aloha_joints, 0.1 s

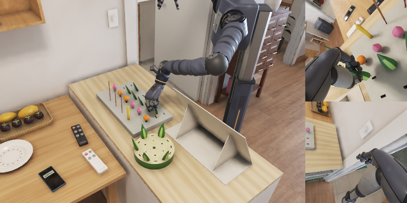R joints 145 56 -112 136 92 -78 78, 402 -181 455, 0 0 -100, 100 0 0, 96, tips 15 -12 123, 21 106 124, 4 106 125, -13 107 122, -28 104 102. L joints 71 69 -101 111 40 -76 95, 455 405 109, -19 6 -98, -75 -65 10, 6, tips 15 -36 125, 24 -57 126, 7 -58 125, -10 -40 62, -21 -40 56. Torso joints 822. Base. Camera 412 1485 959, 4 -80 -60, -100 -6 2
[1.241, 1.208, -1.764, 1.942, 0.692, -1.332, 1.651, 0.06, 0.015, -0.036, 0.125, 0.024, -0.057, 0.126, 0.007, -0.058, 0.125, -0.010, -0.040, 0.062, -0.021, -0.040, 0.056, 2.524, 0.976, -1.955, 2.370, 1.600, -1.361, 1.358, 1.00, 0.015, -0.012, 0.123, 0.021, 0.106, 0.124, 0.004, 0.106, 0.125, -0.013, 0.107, 0.122, -0.028, 0.104, 0.102, 0.822, 0.000, 0.000, 0.000]

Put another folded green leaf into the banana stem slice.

[1.302, 1.230, -1.756, 1.901, 0.791, -1.413, 1.717, 0.00, 0.015, -0.042, 0.123, 0.024, -0.054, 0.125, 0.006, -0.055, 0.124, -0.010, -0.040, 0.062, -0.021, -0.040, 0.057, 2.522, 0.975, -1.956, 2.370, 1.598, -1.359, 1.359, 1.00, 0.015, -0.012, 0.123, 0.021, 0.106, 0.124, 0.004, 0.106, 0.125, -0.013, 0.107, 0.122, -0.028, 0.104, 0.102, 0.823, 0.000, 0.000, 0.000]
